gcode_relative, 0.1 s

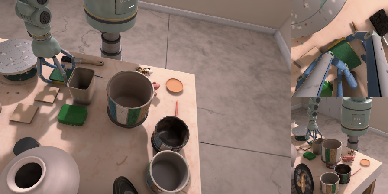R 247 -438 26, 0 0 -100, 70 71 0, 111, tips 0 45 117, 34 -11 192, 41 57 192, -41 57 192, -34 -11 192. Camera 852 -551 691, -37 45 -81, 62 77 15

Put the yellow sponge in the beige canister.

G91 G1 X0.0 Y-0.1 Z3.0 A0.0 B0.0 C0.0 S110.1
M100 (thumb) 0.0 -0.2 -1.1
